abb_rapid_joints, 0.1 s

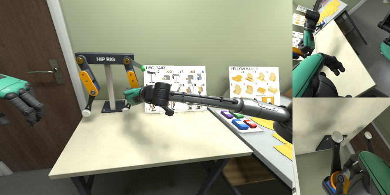R joints 110 42 -94 107 37 -41 -58, 682 -48 183, 100 -4 0, 3 77 -63, 10, tips 17 29 107, 18 63 108, 6 45 63, -11 43 56, -22 42 51. L joints 101 68 -60 94 124 -97 -56, 476 276 204, 1 -1 -100, 3 100 -1, 52, tips 15 -13 124, 24 -80 125, 6 -80 125, -10 -40 66, -22 -39 60. Torso joints 144. Base. Camera 209 -16 407, 86 -16 -48, -16 -99 4
T_ROB_R: MoveAbsJ [110.3,42.0,-94.2,106.8,36.7,-41.2,-58.2], vmax, fine, tool0;
T_ROB_R: g_MoveTo 10.1;
T_ROB_R: Set_thumb [16.9,28.9,106.5];
T_ROB_R: Set_index [17.7,63.4,107.7];
T_ROB_R: Set_middle [6.4,44.6,63.2];
T_ROB_R: Set_ring [-10.6,43.0,55.9];
T_ROB_R: Set_little [-22.0,41.5,51.3];
T_ROB_L: MoveAbsJ [100.9,68.2,-60.2,94.3,124.2,-97.0,-56.0], vmax, fine, tool0;
T_ROB_L: g_MoveTo 52.4;
T_ROB_L: Set_thumb [14.7,-12.9,124.0];
T_ROB_L: Set_index [23.7,-80.0,125.4];
T_ROB_L: Set_middle [5.8,-80.5,125.0];
T_ROB_L: Set_ring [-10.1,-40.3,65.6];
T_ROB_L: Set_little [-21.6,-38.7,59.6];
Set_torso [143.7];
Set_base [0.0,0.0,0.0];

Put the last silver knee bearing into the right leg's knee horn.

T_ROB_R: MoveAbsJ [110.3,40.7,-94.4,103.5,37.7,-39.7,-59.5], vmax, fine, tool0;
T_ROB_R: g_MoveTo 0.0;
T_ROB_R: Set_thumb [18.0,43.9,98.7];
T_ROB_R: Set_index [20.7,46.7,99.0];
T_ROB_R: Set_middle [6.4,44.6,63.1];
T_ROB_R: Set_ring [-10.8,43.3,55.4];
T_ROB_R: Set_little [-21.6,41.5,51.4];
T_ROB_L: MoveAbsJ [100.8,67.7,-60.4,93.5,124.0,-97.1,-56.3], vmax, fine, tool0;
T_ROB_L: g_MoveTo 52.8;
T_ROB_L: Set_thumb [14.6,-13.0,124.1];
T_ROB_L: Set_index [23.7,-80.1,125.4];
T_ROB_L: Set_middle [5.8,-80.3,125.0];
T_ROB_L: Set_ring [-10.2,-40.3,65.2];
T_ROB_L: Set_little [-21.3,-38.8,59.7];
